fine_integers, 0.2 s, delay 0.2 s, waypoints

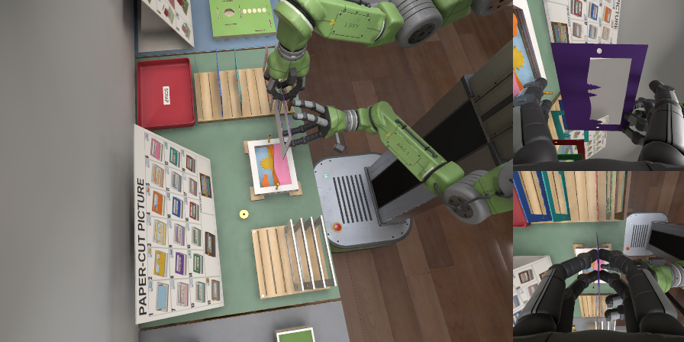R 458 -123 229, 0 -1 -100, -100 -1 0, 0, tips 18 -5 145, 18 6 146, -18 6 146, -18 -6 145. L 441 -53 165, 100 0 3, -3 0 100, 126, tips 18 81 143, 18 -82 142, -18 -82 142, -18 82 142. Base. Camera 621 342 941, -9 -34 -94, -99 13 5
45759,-12306,22940,22237,-22112,87,0,1827,-524,14530,1842,567,14588,-1842,550,14557,-1842,-553,14511,44137,-5342,16466,11907,11894,12207,12610,1834,8075,14265,1842,-8152,14242,-1842,-8226,14173,-1842,8192,14183,0,0,0

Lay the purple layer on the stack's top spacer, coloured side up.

45824,-12321,22918,22339,-22151,-38,0,1827,2270,12630,1842,-3611,11222,-1842,-3521,11286,-1842,3351,11512,45995,-5311,16525,11851,11860,12185,12610,1835,7884,14402,1842,-7870,14428,-1842,-7895,14401,-1842,7864,14406,15,17,6
